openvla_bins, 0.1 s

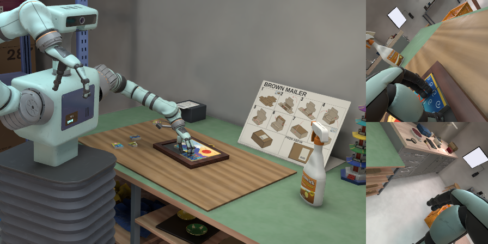R -284 -81 1255, -5 95 32, 90 18 -40, 81, tips 13 -10 103, 18 89 104, 3 90 105. L 11 137 2204, 7 98 19, -64 -10 76, 37, tips 12 -15 104, 18 -64 105, 4 -65 105. Base. Camera 874, 5 -95 -32

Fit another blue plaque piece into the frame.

128 128 128 128 128 128 255 128 128 128 128 128 128 128 128 128 129 128 127 128 128 128 124 128 129 128 128 128 128 128 128 128 128 128 128
